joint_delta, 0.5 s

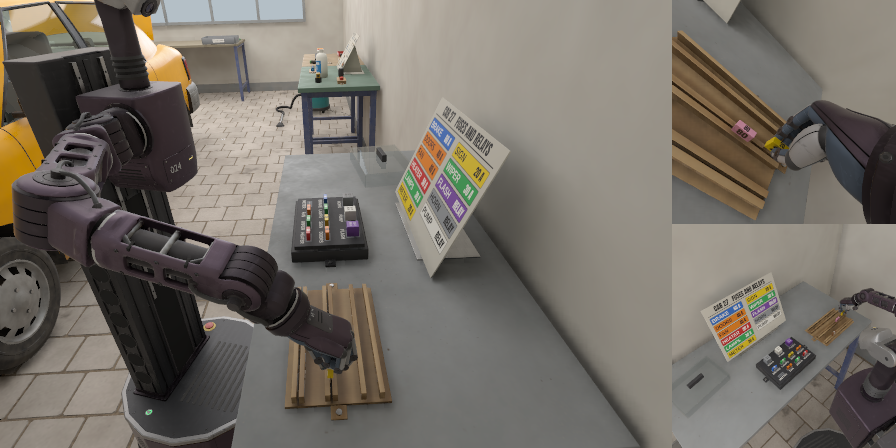R joints 98 61 -115 69 111 -38 -17, 588 -386 57, 0 0 -100, 96 28 0, 4, tips 13 30 104, 20 46 105, 5 47 105, -8 34 52, -18 33 47. Torso joints 618. Base. Camera 698 -755 526, -22 83 -51, 97 24 -2

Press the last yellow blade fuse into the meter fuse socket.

R646519423739299475812496t501511496i499492497m499495497r500500497l500500497 T502
